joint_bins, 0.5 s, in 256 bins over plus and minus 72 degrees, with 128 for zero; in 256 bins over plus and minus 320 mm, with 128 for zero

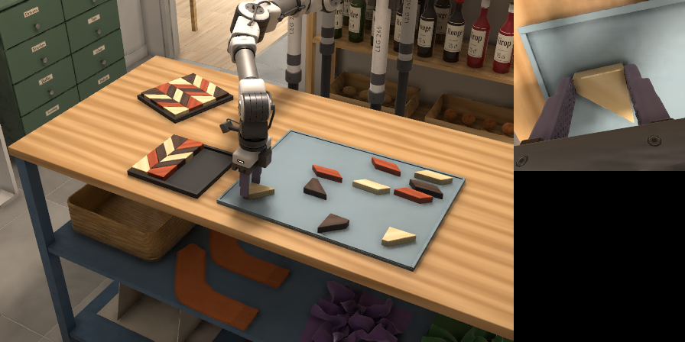R joints 11 96 -108 51 -77 83 126, 902 138 35, 0 -8 -100, -100 -4 0, 48. Torso joints 626. Base. Camera 2058 855 1009, -71 -43 -56, -50 86 -2

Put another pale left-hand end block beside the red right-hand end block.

131 133 131 128 129 133 108 89 128 128 128 128
